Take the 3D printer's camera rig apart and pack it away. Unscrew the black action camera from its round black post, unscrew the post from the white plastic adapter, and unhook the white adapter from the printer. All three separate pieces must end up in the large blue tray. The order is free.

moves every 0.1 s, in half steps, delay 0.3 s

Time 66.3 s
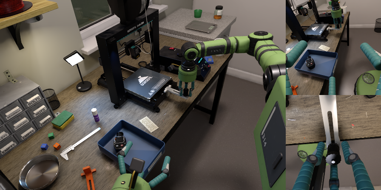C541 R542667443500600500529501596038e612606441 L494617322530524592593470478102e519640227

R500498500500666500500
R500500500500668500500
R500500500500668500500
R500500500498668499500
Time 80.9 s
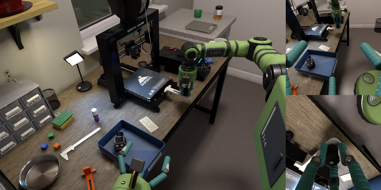C541 R542667443500600500573500432026e612611440 L494617322530524592593470478102e519640227

R500500500499334502500
R498500499499334502500
R498500499499334502500
R498500499501334503500
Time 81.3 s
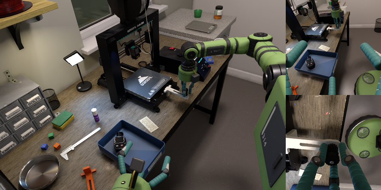C541 R543667443501600500599499513026e612607441 L494617323530524592593470478102e519640228

R498500499501332503500
R498500499501332503500
R499498497499332502500
R499498497499334502500
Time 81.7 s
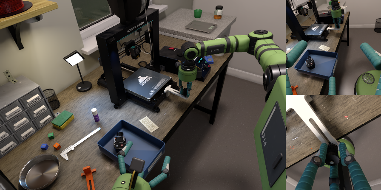C541 R543667443501600500553500585026e612605441 L494617323530524592593470478102e519640228

R500498496500334500500
R502498496500334500500
R502498496500332500500
R504498497500332500500
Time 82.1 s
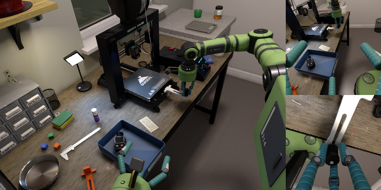C541 R542667444500600500467500594026e612603441 L494617323530524592593470478102e519640227

R504500497500332500500
R504500497500334500500
R504500497500334500500
R503500499500334500500
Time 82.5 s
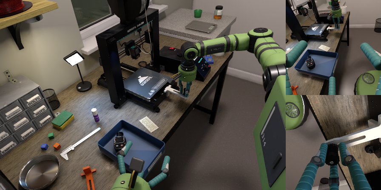C541 R542667443500600500406500533026e612603441 L494617323530524592593470478102e519640227

R503500499500334500500
R502500501500346500500
R502500501500368500500
R501498503500404500500
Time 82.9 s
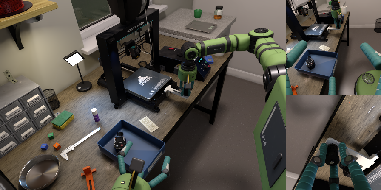C541 R542667443499600500415499448026e612603441 L494617322530524592593470478102e519640227

R501496503
R502488501
R500480500502492501500
R500476500
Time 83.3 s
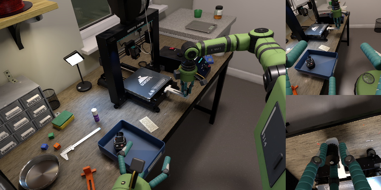C541 R542667443500600499473499404026e612603441 L494617322530524592593470478102e519640228

hold
R498486499
hold
hold
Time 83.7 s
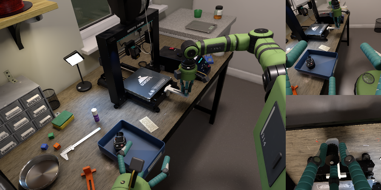C541 R543665443501600499484499401026e612603441 L494617323530524592593470478102e519640227

R497500501500500500500
hold
hold
hold
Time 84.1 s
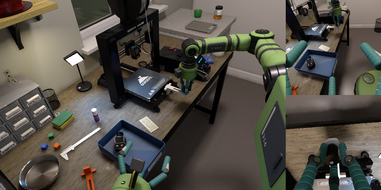C541 R543664443500600500484500401026e613604441 L494617323530524592593470478102e519640227

hold
hold
hold
hold
hold
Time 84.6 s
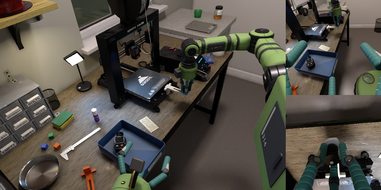C541 R542664443500600500484500401026e612603441 L494617323530524592593470478102e519640228

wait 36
R500502500
R500506500
R498510499
R498514499
R499514497
R499514497
R498512499
hold
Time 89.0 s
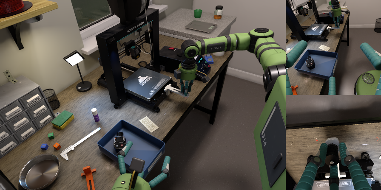C541 R542665443500600500484500401026e612603441 L494617323530524592593470478102e519640227

hold
R500500500
hold
hold
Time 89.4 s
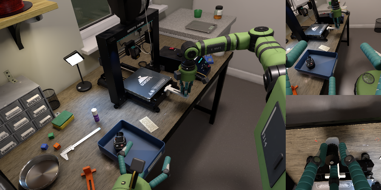C541 R542666443500600500484500401026e612601442 L494617322530524592593470478102e519640228

hold
hold
hold
R502504501
R502506501
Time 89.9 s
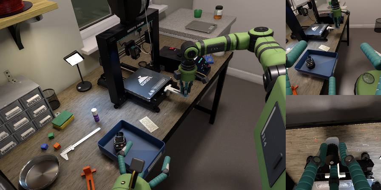C541 R542666443500600500484500401026e612602442 L494617322530524592593470478102e519640227

R502508501
R503508499500500500514
hold
R500506500
hold
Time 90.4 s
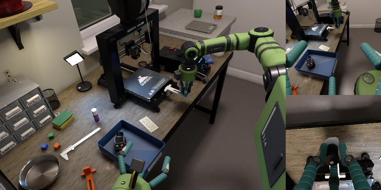C541 R542666443500600500484500401026e612602442 L494617322530524592593470478102e519640227

hold
hold
R500500500500504500500
R501500503500524500500
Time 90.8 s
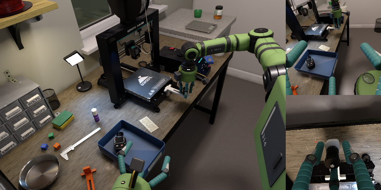C541 R542667443500600500484500401041e612603441 L494617323530524592593470478102e519640227

R503500504501554498500
R503500504501594498500
R502500501501628498500
R500500500500650500500
